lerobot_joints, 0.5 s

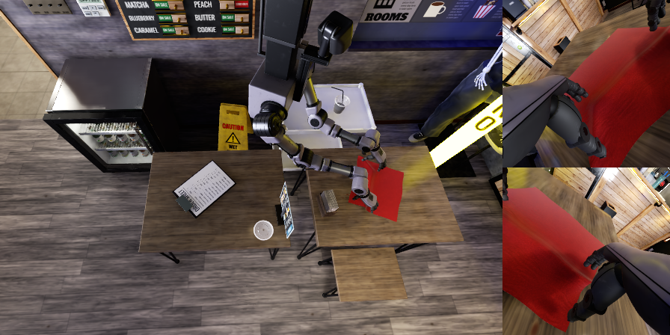R joints 31 -13 61 -11 -58 1, 644 -143 780, -5 0 -100, 99 10 -5, 87, tips 15 -4 125, 25 96 126, 5 101 125, -16 101 122, -39 97 106. L joints 29 -15 63 -11 -58 -3, 634 118 780, -4 1 -100, -98 17 4, 94, tips 15 8 124, 25 -101 125, 5 -102 125, -16 -102 122, -39 -97 106. Torso joints 450. Base. Camera 238 -866 2200, -17 41 -90, 91 41 2
{"right_j1.pos": 30.5, "right_j2.pos": -13.0, "right_j3.pos": 60.7, "right_j4.pos": -11.3, "right_j5.pos": -57.6, "right_j6.pos": 0.7, "right_grip.pos": 91, "right_thumb_x.pos": 15.1, "right_thumb_y.pos": -3.9, "right_thumb_z.pos": 124.8, "right_index_x.pos": 25.0, "right_index_y.pos": 95.7, "right_index_z.pos": 125.9, "right_middle_x.pos": 5.0, "right_middle_y.pos": 100.9, "right_middle_z.pos": 125.0, "right_ring_x.pos": -15.7, "right_ring_y.pos": 101.2, "right_ring_z.pos": 121.6, "right_little_x.pos": -38.7, "right_little_y.pos": 97.3, "right_little_z.pos": 105.7, "left_j1.pos": 28.9, "left_j2.pos": -15.4, "left_j3.pos": 62.7, "left_j4.pos": -11.5, "left_j5.pos": -57.9, "left_j6.pos": -3.3, "left_grip.pos": 98, "left_thumb_x.pos": 15.3, "left_thumb_y.pos": 8.0, "left_thumb_z.pos": 124.0, "left_index_x.pos": 25.5, "left_index_y.pos": -100.8, "left_index_z.pos": 125.4, "left_middle_x.pos": 5.0, "left_middle_y.pos": -101.9, "left_middle_z.pos": 125.4, "left_ring_x.pos": -15.7, "left_ring_y.pos": -101.6, "left_ring_z.pos": 122.1, "left_little_x.pos": -38.7, "left_little_y.pos": -97.3, "left_little_z.pos": 105.7, "t1.pos": 450.3, "forward.pos": 0.0, "left.pos": 0.0, "turn_left.pos": 0.0}

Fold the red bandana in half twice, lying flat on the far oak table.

{"right_j1.pos": 30.5, "right_j2.pos": -12.9, "right_j3.pos": 56.0, "right_j4.pos": -12.5, "right_j5.pos": -50.5, "right_j6.pos": 2.3, "right_grip.pos": 69, "right_thumb_x.pos": 15.2, "right_thumb_y.pos": 11.7, "right_thumb_z.pos": 124.2, "right_index_x.pos": 24.6, "right_index_y.pos": 86.8, "right_index_z.pos": 125.2, "right_middle_x.pos": 5.0, "right_middle_y.pos": 91.2, "right_middle_z.pos": 125.0, "right_ring_x.pos": -15.0, "right_ring_y.pos": 90.4, "right_ring_z.pos": 121.6, "right_little_x.pos": -37.6, "right_little_y.pos": 90.5, "right_little_z.pos": 108.7, "left_j1.pos": 25.5, "left_j2.pos": -13.9, "left_j3.pos": 65.1, "left_j4.pos": -8.2, "left_j5.pos": -55.1, "left_j6.pos": -7.5, "left_grip.pos": 77, "left_thumb_x.pos": 15.5, "left_thumb_y.pos": -6.9, "left_thumb_z.pos": 125.2, "left_index_x.pos": 24.9, "left_index_y.pos": -92.2, "left_index_z.pos": 125.7, "left_middle_x.pos": 5.0, "left_middle_y.pos": -92.9, "left_middle_z.pos": 125.4, "left_ring_x.pos": -15.4, "left_ring_y.pos": -94.6, "left_ring_z.pos": 122.0, "left_little_x.pos": -38.2, "left_little_y.pos": -93.0, "left_little_z.pos": 107.6, "t1.pos": 450.4, "forward.pos": 0.0, "left.pos": 0.0, "turn_left.pos": 0.0}
